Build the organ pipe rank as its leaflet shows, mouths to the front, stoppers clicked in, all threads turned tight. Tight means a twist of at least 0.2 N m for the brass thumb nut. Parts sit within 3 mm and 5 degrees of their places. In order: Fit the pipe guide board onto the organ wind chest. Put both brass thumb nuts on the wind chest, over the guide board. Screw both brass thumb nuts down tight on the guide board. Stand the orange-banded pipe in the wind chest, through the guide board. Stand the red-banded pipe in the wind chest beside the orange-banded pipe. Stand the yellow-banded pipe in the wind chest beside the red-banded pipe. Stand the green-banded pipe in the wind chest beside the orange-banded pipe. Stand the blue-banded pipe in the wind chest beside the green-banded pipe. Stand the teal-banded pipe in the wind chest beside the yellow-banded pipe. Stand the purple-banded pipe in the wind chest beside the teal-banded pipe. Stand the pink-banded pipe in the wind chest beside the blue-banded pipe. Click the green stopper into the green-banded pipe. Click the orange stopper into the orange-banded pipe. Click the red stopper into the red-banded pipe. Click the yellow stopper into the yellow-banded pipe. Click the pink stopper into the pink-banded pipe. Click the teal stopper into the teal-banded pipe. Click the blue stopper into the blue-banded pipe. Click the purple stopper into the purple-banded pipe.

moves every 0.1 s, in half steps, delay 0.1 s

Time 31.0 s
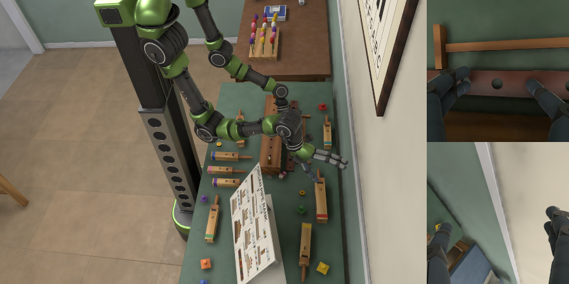C550 R559770427573555459551416479126t500425646i512574647m488574647e458759485 L552868572536593507473517405078t500549645i512453647m488453646e469762603

L519500617
L518500623
L518498623t500498501
L517498617502496500500
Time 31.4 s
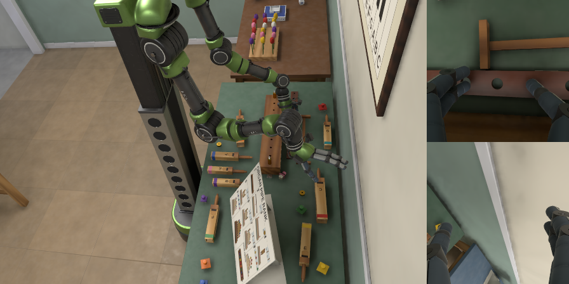C550 R559770427573555459551416479126t500425646i512574647m488574647e458759485 L555868590536593507473517405078t500549645i512453647m488453646e470762606

L515500609502492500500
L515500597502486500500t500499500
L516500585502480500500
L513500571500478500500
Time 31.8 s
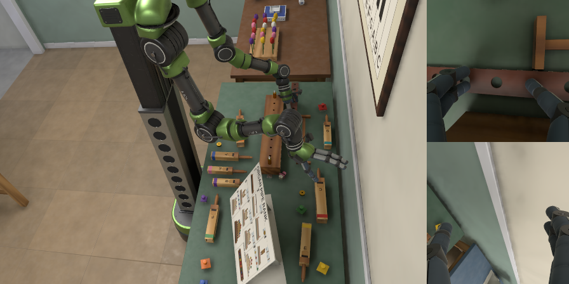C550 R559770427573555459551416479126t500425646i512574647m488574647e458759485 L558868608536593508478517404078t500548646i512453647m488453646e473761610

L514498561502476500500
L510500549502478500500
L508498537502480500500
L506498527500484500500
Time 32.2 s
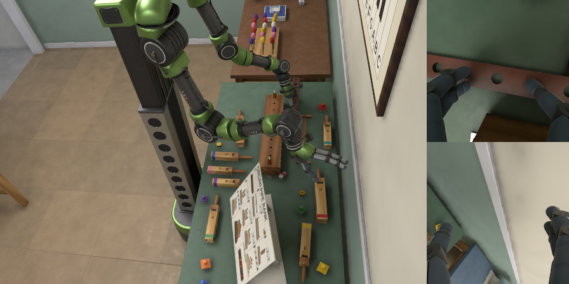C550 R559770427573555459551416479126t500425646i512574647m488574647e458759485 L560868618534593513491517402078t500548646i512453647m488453646e476760613

L505498519500488500500t500500499i500504500m500505500
Lt500501500i500512500m500513500
L501496506t500501500i500512500
L498488502t500498500i500499500m500500501
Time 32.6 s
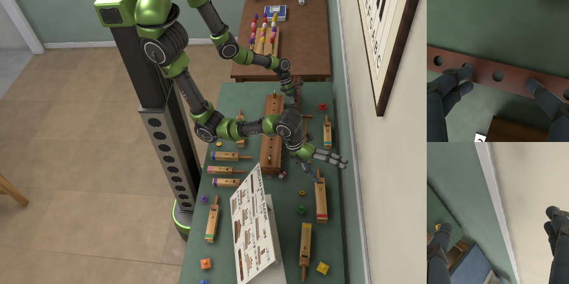C550 R559770427573555459551416479126t500425646i512574647m488574647e458759485 L561868621533593515497517401072t500549645i512460647m488461646e477760613

L498476500500496500500t500490500i500501500m500501500
L499466496494478503500t500488500i500502500m500502500
L501460494489456506500t500490499m500505499
L502460489483440509500t500498500i500503500m500503500
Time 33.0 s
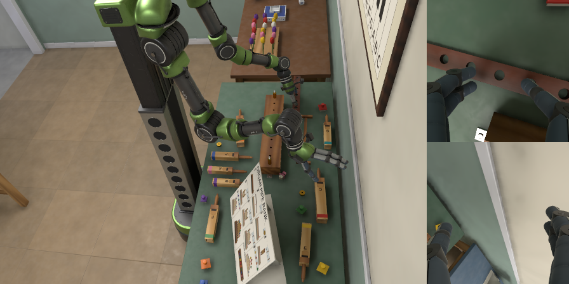C550 R559770427573555459551416479126t500425646i512574647m488574647e458759485 L561864621531594516503516401060t500540645i512463647m488464647e474761613

L504464489481432509500t500495500i500504500m500503500
L504470489479430509500t500488498i500509498m500509499
L506476489479430509500t500497500i500503500m500502500
L506484489479430509500t500492499i500507499m500506499
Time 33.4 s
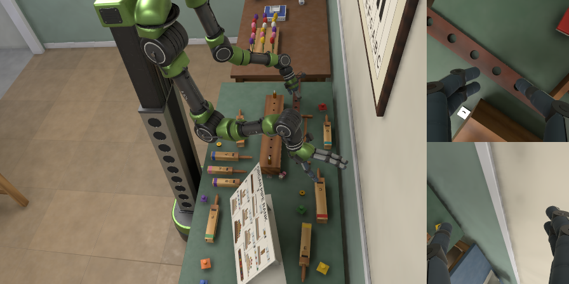C550 R559770427573555459551416479126t500425646i512574647m488574647e458759485 L562858619518597515545505411043t500530644i512470646m488471646e470762611

L504490489481432509500t500503501i500498501m500497501
L504498489481432509500
L505502491481432509500
L505510493481436509500
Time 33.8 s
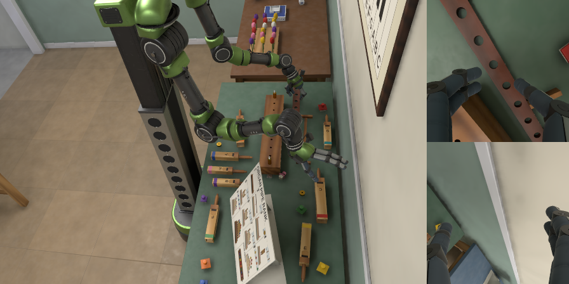C550 R559770427573555459551416479126t500425646i512574647m488574647e458759485 L563857617508599510573501432046t500532645i512469647m488469647e469762610

L503514493483442509500
L501514494487450506500
L501512496491460506500
L500508498494476503500
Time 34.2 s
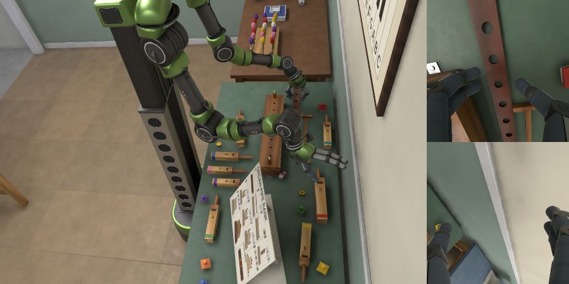C550 R559770427573555459551416479126t500425646i512574647m488574647e458759485 L563860616501600502591500460048t500533645i512468647m488468647e472761610

L500504500496488501500
hold
hold
L498498500
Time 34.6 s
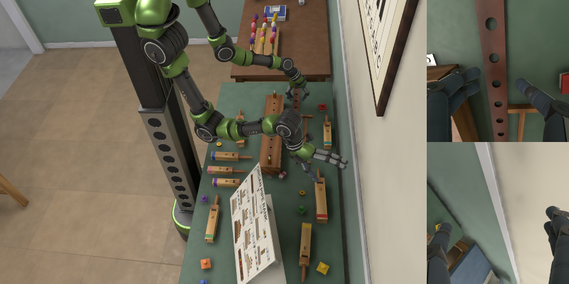C550 R559770427573555459551416479126t500425646i512574647m488574647e458759485 L564861615500600500594500467048t500533645i512468647m488468647e473761610

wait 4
L498498498
hold
hold
hold
L494512501500482500500
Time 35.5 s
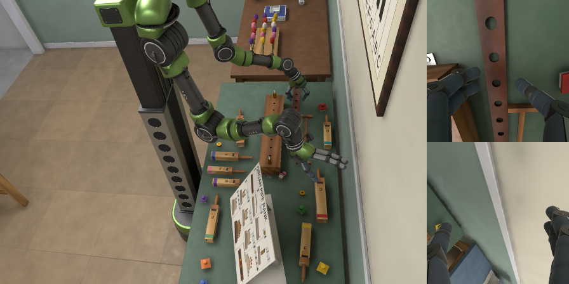C550 R559770427573555459551416479126t500425646i512574647m488574647e458759485 L564860615500600500594500467048t500533645i512468647m488468647e473761610

L490524500500468500500
L490532500500468500500
L494532499
L498528500
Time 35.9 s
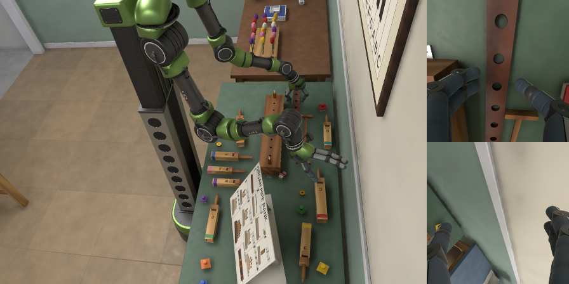C550 R559770427573555459551416479126t500425646i512574647m488574647e458759485 L562865615500600500598500482048t500533645i512468647m488468647e474761610

L498526500
L498520500
L498518500
L498514500
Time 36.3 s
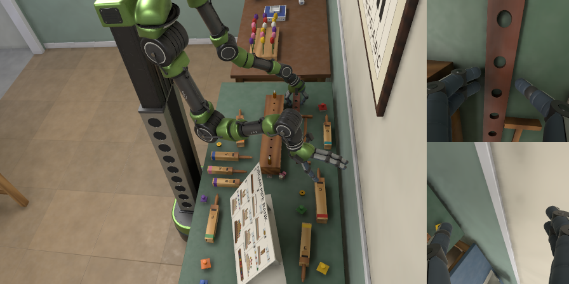C550 R559770427573555459551416479126t500425646i512574647m488574647e458759485 L562869615500600500598500482048t500533645i512468647m488468647e477760610

L498512500t500496500i500504500m500505500
Li500505500
Lt500496500
Lt500496500i500505500m500505500
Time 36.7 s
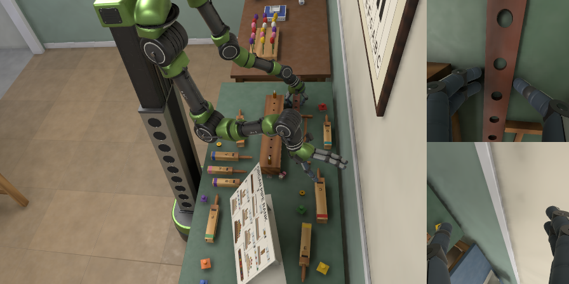C550 R559770427573555459551416479126t500425646i512574647m488574647e458759485 L562870615500600500598500482044t500530645i512470647m488469647e479759611

Lt500496500i500505500m500505500
Lt500501500i500505500
Li500505500m500505500
Li500501500m500505500
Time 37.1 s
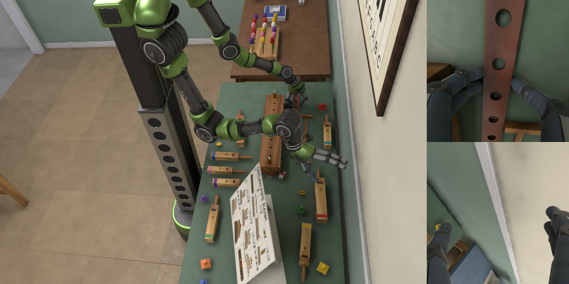C550 R559770427573555459551416479126t500425646i512574647m488574647e458759485 L562870615499600500598501482040t500529645i512473647m488471647e479759611

Lm500505500
Lt500499500i500501500m500501500
Lt500487497i500510498m500510498
Lt500475491i500520494m500519494
Lt500469486i500527491m500526491
L498500500t500472488i500526491
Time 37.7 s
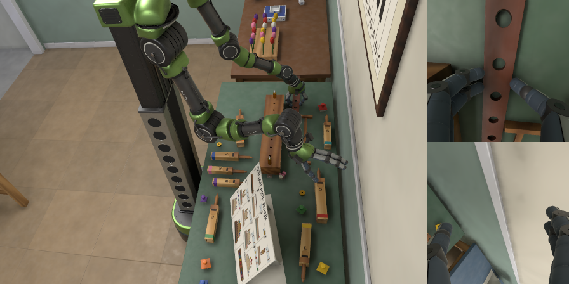C550 R559770427573555459551416479126t500425646i512574647m488574647e458759485 L562870615500600500598500482034t500525644i512473646m488474646e479759611

L498496500t500478491m500524492
L498490498t500480492i500522493m500520494
L498484498t500482493i500516495m500515496
L498472500t500485495i500513496m500512497
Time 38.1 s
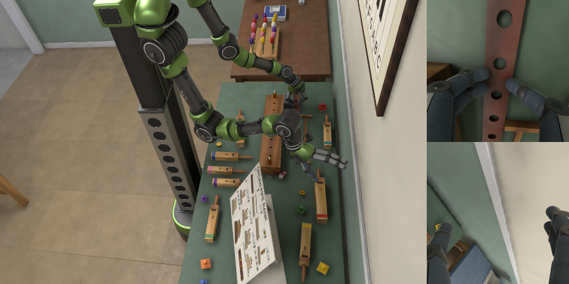C550 R559770427573555459551416479126t500425646i512574647m488574647e458759485 L562869615500600500598500482023t500519642i512479645m488479645e478760610

L496464501t500490497i500510497m500509497
L496470501t500494498i500507498m500506498
L496482501t500497499i500504499m500503499
Lt500499500i500502499m500501499
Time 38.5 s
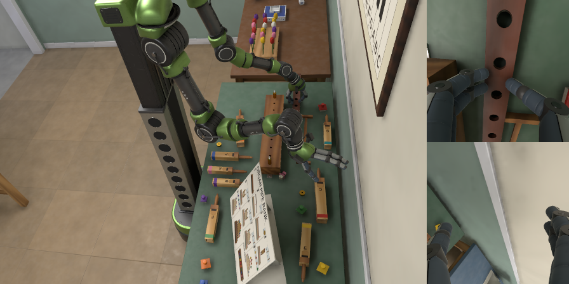C550 R559770427573555459551416479126t500425646i512574647m488574647e458759485 L562865615500600500598500482023t500519643i512479645m488479645e473761610

Lt500501501i500501500m500499500
Lt500502501i500500501
Lt500502501m500498501
Lt500504502i500497501m500498502
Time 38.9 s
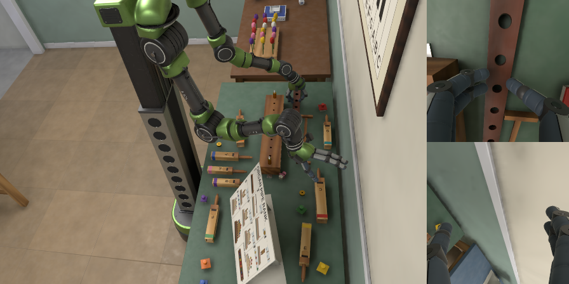C550 R559770427573555459551416479126t500425646i512574647m488574647e458759485 L562864615500600500598500482024t500520644i512480645m488479645e473761610

hold
hold
L498502500t500505500i500495500m500496500
L500504500500502500500t500510500i500490500m500491500
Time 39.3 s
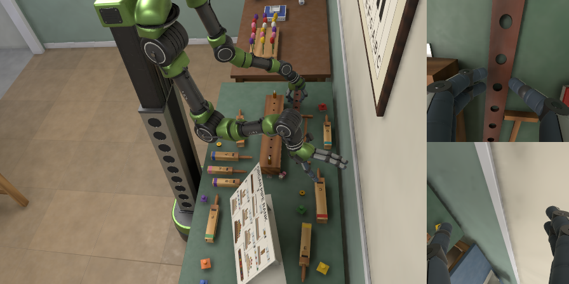C550 R559770427573555459551416479126t500425646i512574647m488574647e458759485 L562864615500600500598500482030t500524646i512477646m488477647e473761610

L502504500
L502504500500504500500
L502504500t500502500
L500508500
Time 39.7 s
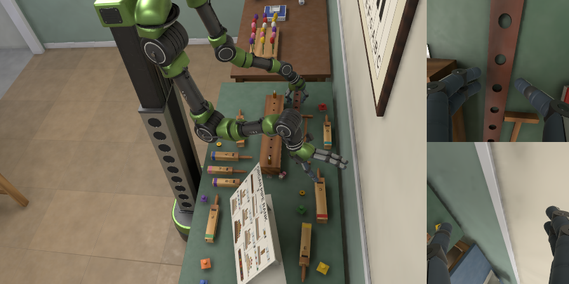C550 R559770427573555459551416479126t500425646i512574647m488574647e458759485 L563865615500600500598500481048t500533646i512468646m488469647e474761610

L498512500
L498518500
L496520501
L498518500
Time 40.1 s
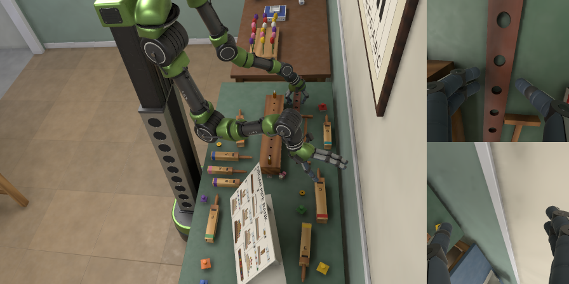C550 R559770427573555459551416479126t500425646i512574647m488574647e458759485 L563867615500600500598500480049t500533645i512467646m488468647e476760610

L498514500
L498512500
L498508500
L500504500
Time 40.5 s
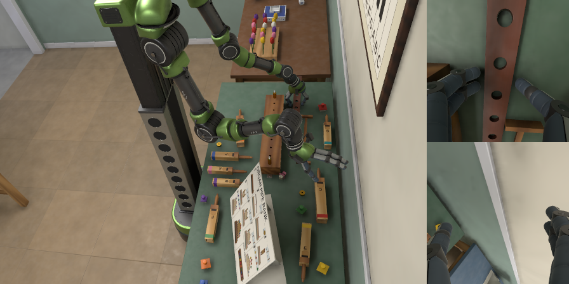C550 R559770427573555459551416479126t500425646i512574647m488574647e458759485 L563870615500600500598500480049t500533645i512467646m488468647e479759611

L498504500
hold
hold
Lt500495500i500505500m500505500
hold
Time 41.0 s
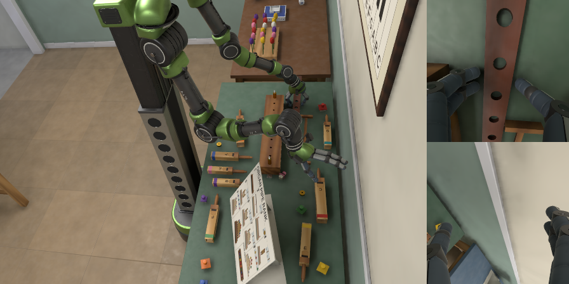C550 R559770427573555459551416479126t500425646i512574647m488574647e458759485 L563870615500600500598500480049t500533645i512467646m488467647e480759611

hold
Lt500495500i500505500m500505500
Lt500495500i500505500m500505500
hold
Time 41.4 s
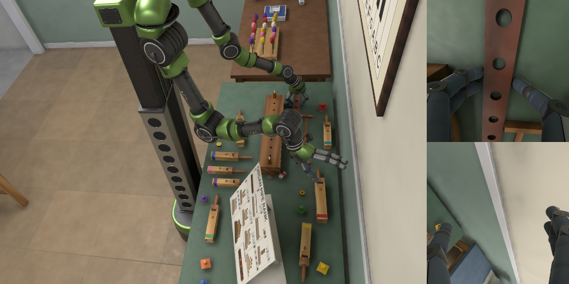C550 R559770427573555459551416479126t500425646i512574647m488574647e458759485 L563870615500600500598500480042t500529645i512472646m488468647e480759611

Li500499500m500505500
Lt500500499m500505500
Lm500505500
Lt500498500i500501500m500501500
Lt500494499i500503499m500503499
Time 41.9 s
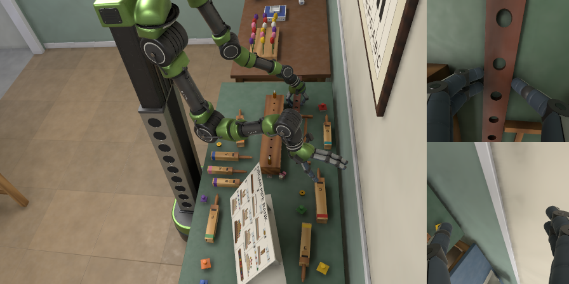C550 R559770427573555459551416479126t500425646i512574647m488574647e458759485 L563870615500600500598500480038t500528645i512472646m488472646e480759611

Lt500492498i500505499m500505499
L496502501
L496496501t500494499
L496488501
L496482501
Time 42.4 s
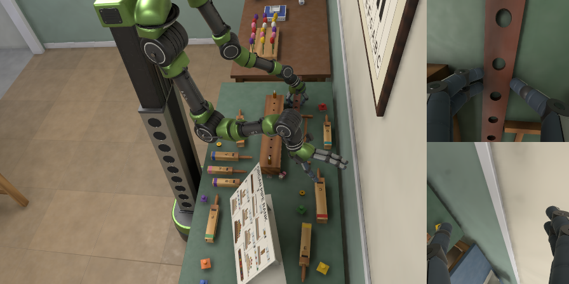C550 R559770427573555459551416479126t500425646i512574647m488574647e458759485 L563870615500600500598500480036t500526645i512473646m488473646e479759611

L498476500
L498474498
L499474494t500497500i500504500m500503500
L499478482t500504501i500500501m500500501
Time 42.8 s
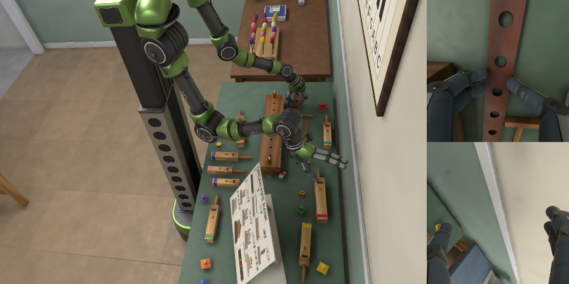C550 R559770427573555459551416479126t500425646i512574647m488574647e458759485 L563867615500600500598500480027t500520644i512477645m488477646e475760610

L499484466
L499490468t500505501i500498501
hold
L499498494
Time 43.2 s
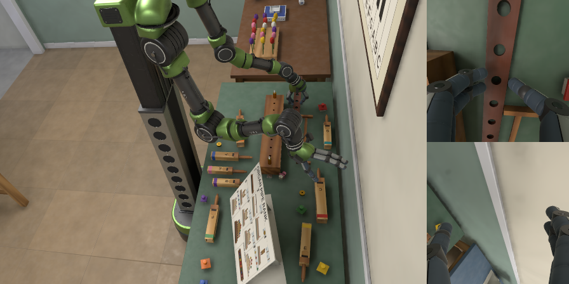C550 R559770427573555459551416479126t500425646i512574647m488574647e458759485 L563864611500600500598500480030t500524645i512477646m488476646e473761609

hold
hold
L504480510
L509460517
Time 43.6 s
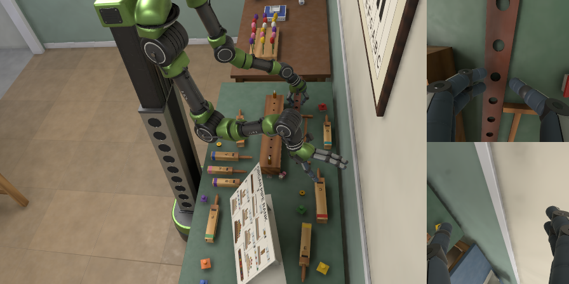C550 R559770427573555459551416479126t500425646i512574647m488574647e458759485 L563864610500600500598500480031t500525645i512477647m488476646e473761609

L512442524
L512438526500502500500
L509452521
hold
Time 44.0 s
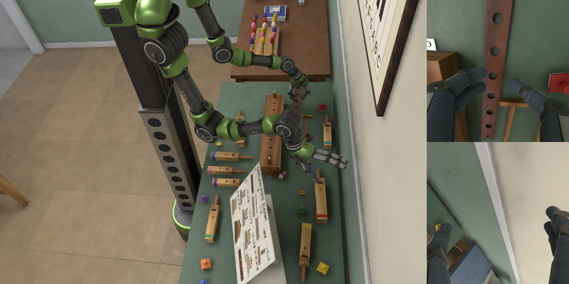C550 R559770427573555459551416479126t500425646i512574647m488574647e458759485 L565855614500600500598500480031t500525645i512477647m488476646e471762609

hold
hold
hold
Lt500502501i500497501m500498501
Lt500511503i500485504m500486504
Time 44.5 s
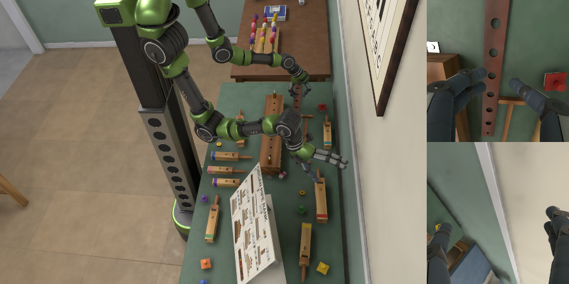C550 R559770427573555459551416479126t500425646i512574647m488574647e458759485 L566853615500600500598500480032t500525645i512476647m488476647e470762609

Lt500529505i500471504m500473504
Lt500544501i500458500m500459501
Lt500537498i500469498m500462497
Li500480496
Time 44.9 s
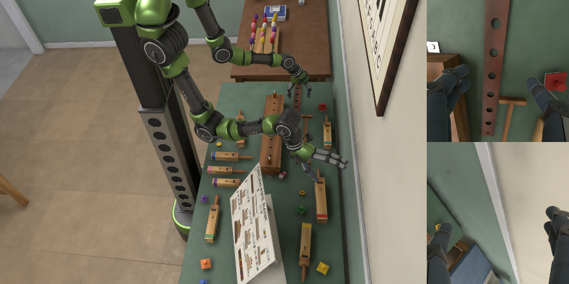C550 R559770427573555459551416479126t500425646i512574647m488574647e458759485 L566853615500600500598500480110t500565649i512438650m488438650e470762609

Lt500510496i500488496m500488496
Lt500505498i500492498m500496498
hold
Lt500493500i500509500m500508500
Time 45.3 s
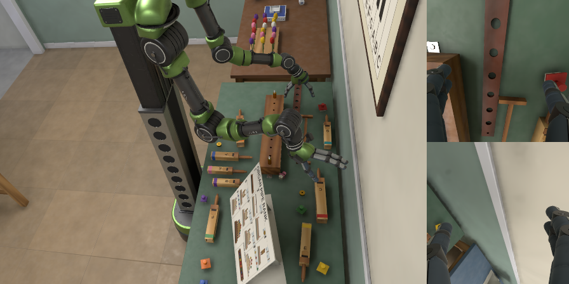C550 R559770427573555459551416479126t500425646i512574647m488574647e458759485 L566853614500600500598500480126t500574646i512427647m488426647e470762609

Lt500488500i500512500m500512500
Lt500489500i500511500m500511500
Lt500490499i500510499m500510499
Lt500489500i500511500m500511500
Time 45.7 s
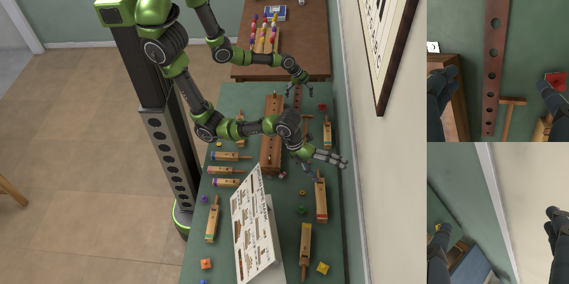C550 R559770427573555459551416479126t500425646i512574647m488574647e458759485 L566853615500600500598500480108t500563646i512439647m488438647e470762609

Lt500489500i500511500m500511500
Lt500488500i500512500m500512500
Lt500489498i500511496m500511497
Lt500489494i500511493m500511493
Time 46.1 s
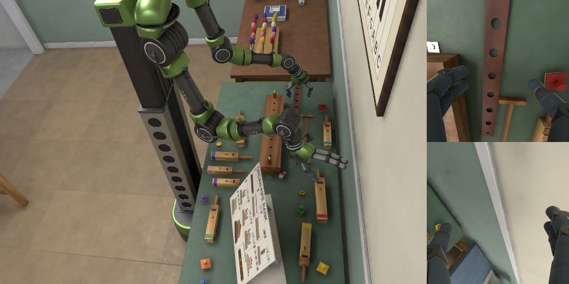C550 R559770427573555459551416479126t500425646i512574647m488574647e458759485 L566853615500600500598500480077t500548645i512455646m488454646e470762609

Lt500488488i500513486m500512487
Lt500490492i500505497m500506496
Lt500488497i500508499m500508499
Lt500496493i500502494m500503493
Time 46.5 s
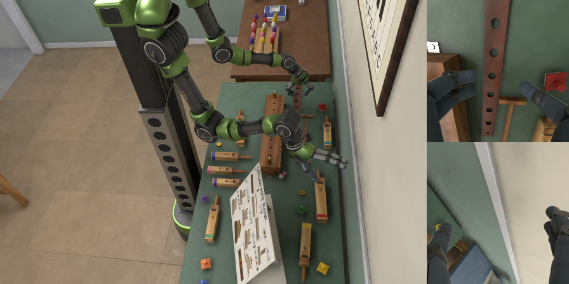C550 R559770427573555459551416479126t500425646i512574647m488574647e458759485 L566853615500600500598500480054t500536636i512465638m488464638e470762609

Lt500494498i500506497m500506497
Lt500504497i500497497m500498497
Lt500498498i500501499m500501499
Lt500490495i500507497m500508497
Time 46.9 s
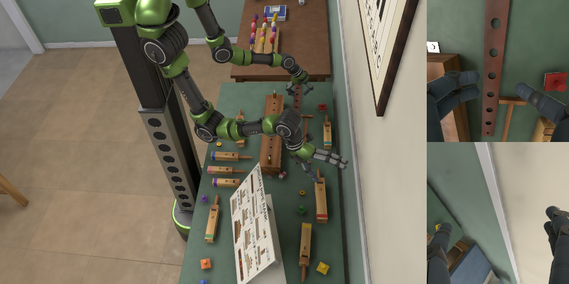C550 R559770427573555459551416479126t500425646i512574647m488574647e458759485 L566853614500600500598500480047t500532633i512468635m488468635e470762609

Lt500500499i500500499m500500499
Lt500493494i500506495m500506495
Lt500507500i500496498m500495498
hold
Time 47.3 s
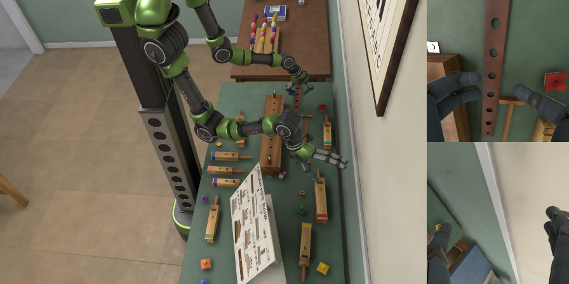C550 R559770427573555459551416479126t500425646i512574647m488574647e458759485 L566853615500600500598500480036t500526628i512473631m488473631e470762609

hold
hold
hold
L498500500
L498504500
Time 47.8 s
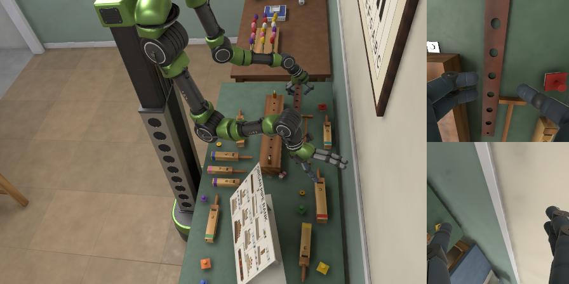C550 R559770427573555459551416479126t500425646i512574647m488574647e458759485 L566853615500600500598500480047t500533630i512469630m488468630e470762609

L496508501
L496514503
L494518503
L494522503
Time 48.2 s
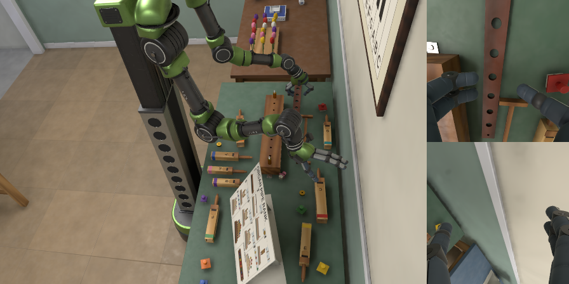C550 R559770427573555459551416479126t500425646i512574647m488574647e458759485 L566855615500600500598500479047t500533630i512469630m488468630e471761609

L492522501
L492524501
L492522501
L492520501
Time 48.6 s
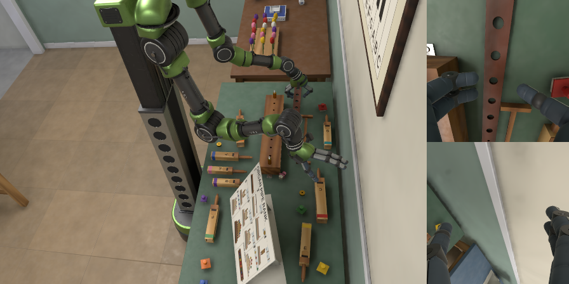C550 R559770427573555459551416479126t500425646i512574647m488574647e458759485 L565859615500600500598500480047t500533630i512469630m488468630e472761610

L494514501
L496510501
hold
L498502500
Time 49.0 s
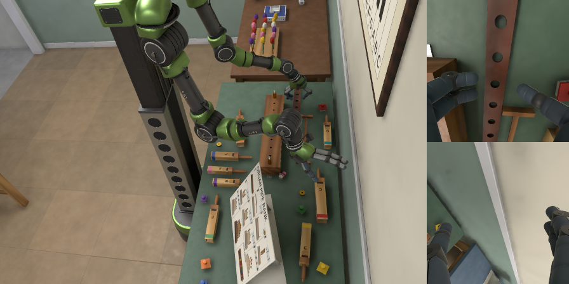C550 R559770427573555459551416479126t500425646i512574647m488574647e458759485 L564862615500600500598500480047t500533630i512469630m488468630e473761610

hold
hold
L498514500
L496528501
L498540500
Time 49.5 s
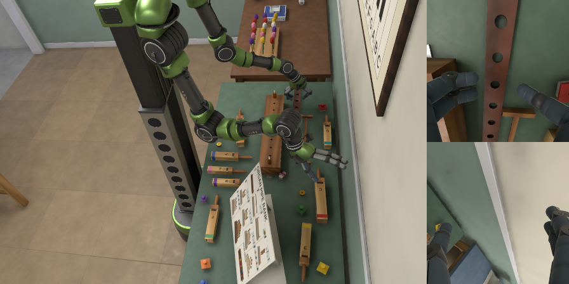C550 R559770427573555459551416479126t500425646i512574647m488574647e458759485 L564863615500600500598500480047t500533630i512469630m488468630e475760610

L498540500
L498536500
L498532500
L498526500
